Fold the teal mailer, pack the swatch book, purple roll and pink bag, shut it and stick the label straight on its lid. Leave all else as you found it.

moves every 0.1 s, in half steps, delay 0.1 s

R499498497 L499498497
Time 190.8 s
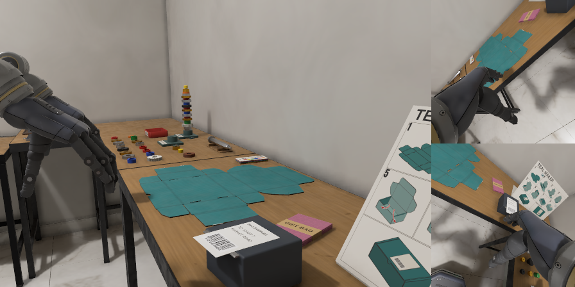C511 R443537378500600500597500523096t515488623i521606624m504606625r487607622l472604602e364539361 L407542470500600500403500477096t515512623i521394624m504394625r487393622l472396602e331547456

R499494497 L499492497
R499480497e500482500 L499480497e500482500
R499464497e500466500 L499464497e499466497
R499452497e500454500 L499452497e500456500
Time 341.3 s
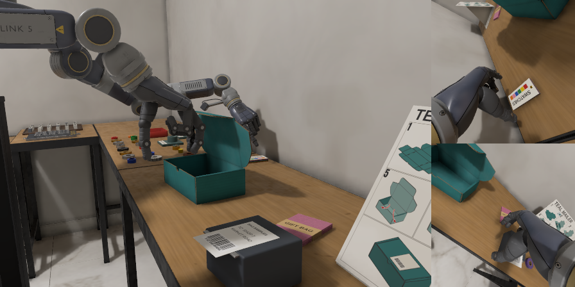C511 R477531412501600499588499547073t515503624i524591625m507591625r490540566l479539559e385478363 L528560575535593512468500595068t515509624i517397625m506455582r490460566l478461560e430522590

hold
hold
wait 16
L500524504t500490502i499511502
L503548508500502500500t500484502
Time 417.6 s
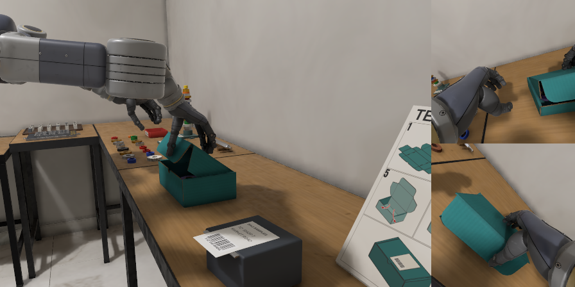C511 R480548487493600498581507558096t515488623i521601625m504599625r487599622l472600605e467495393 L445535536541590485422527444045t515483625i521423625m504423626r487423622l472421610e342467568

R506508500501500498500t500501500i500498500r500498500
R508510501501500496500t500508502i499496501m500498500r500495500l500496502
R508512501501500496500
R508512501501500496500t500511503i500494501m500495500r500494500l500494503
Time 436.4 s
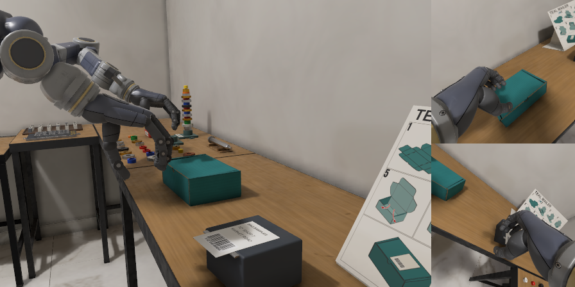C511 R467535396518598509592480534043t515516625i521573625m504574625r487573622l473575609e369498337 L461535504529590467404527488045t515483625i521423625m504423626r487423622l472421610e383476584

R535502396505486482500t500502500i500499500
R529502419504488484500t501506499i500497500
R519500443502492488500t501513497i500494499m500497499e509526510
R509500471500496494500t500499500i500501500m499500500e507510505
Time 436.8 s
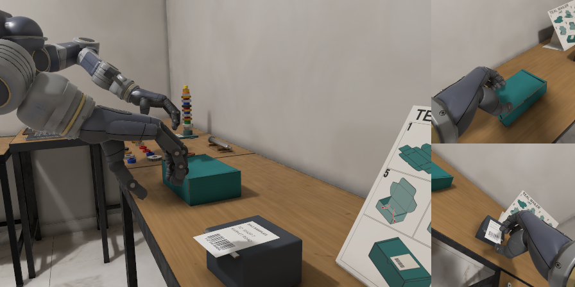C511 R477535371531594517584465542032t515523624i521570625m504571625r487571622l473574609e365510339 L461535504529590467404527488045t515483625i521423625m504423626r487423622l472421610e383477584

Rm500501500e504500501
hold
hold
hold
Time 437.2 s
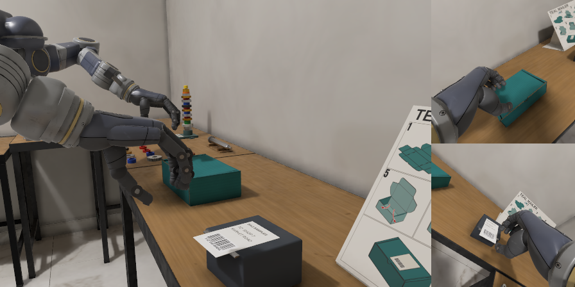C511 R479535367533593518582462543032t515523624i521570625m504571625r487571622l473574609e366511339 L461535504529590467404527488045t515483625i521423625m504423626r487423622l472421610e383476584

hold
R499498502
hold
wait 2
R498516499508500486500
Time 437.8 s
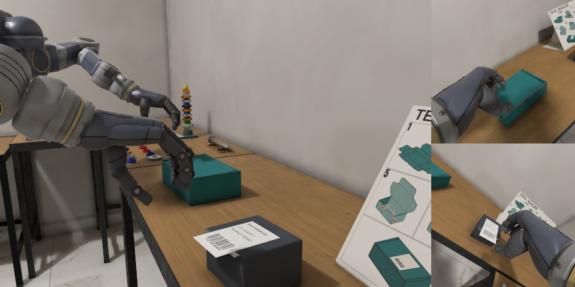C511 R479535367533593518582462543033t515523624i521571625m504571625r487571622l473574609e366511339 L461535504529590467404527488045t515483625i521423625m504423626r487423622l472421610e383477584

R499534497516498470500
R501546498522498459500
R501552496523498455500
R501558496524498454500
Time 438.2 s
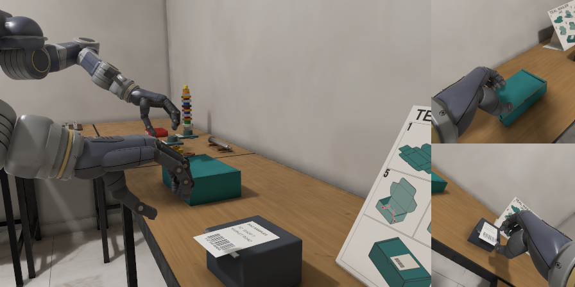C511 R480541367550582527573443539033t515523624i521571625m504571625r487571622l473574609e361527347 L461535504529590467404527488045t515483625i521423625m504423626r487423622l472421610e383476584

R504560500522498455500
R511560506516500463500
R517556511510500478500e529522537
R521544512504500489500
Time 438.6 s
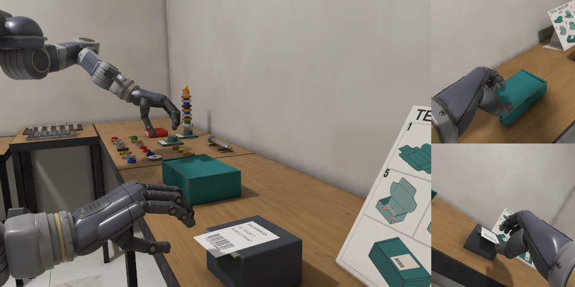C511 R482553368572557540550418527033t515523624i521571625m504571625r487571622l473574609e363546365 L461535504529590467404527488045t515483625i521423625m504423626r487423622l472421610e383476584

R525526512
R525514514
R525504514
R524500516
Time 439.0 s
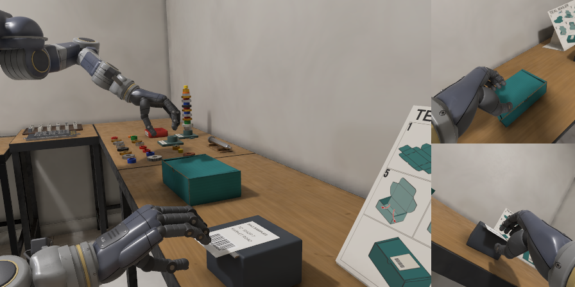C511 R488560371574552541546415525033t515523624i521571625m504571625r487571622l473574609e369546368 L461535504529590467404527488045t515483625i521423625m504423626r487423622l472421610e383476584

R522498515
R523498513
R521500512
R512500507
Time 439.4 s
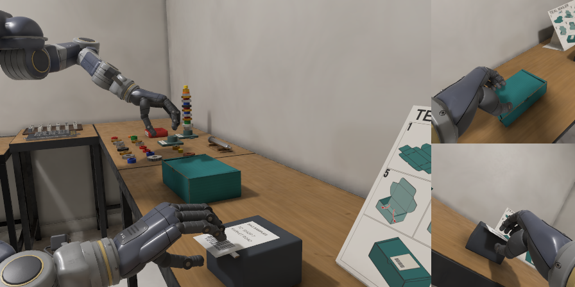C511 R493560374574553541546415526033t515523624i521571625m504571625r487571622l473574609e374545368 L461535504529590467404527488045t515483625i521423625m504423626r487423622l472421610e383476584

hold
hold
R497498501
Rt501507500i500494500m500493500
Rt500511501i501494500m499494501
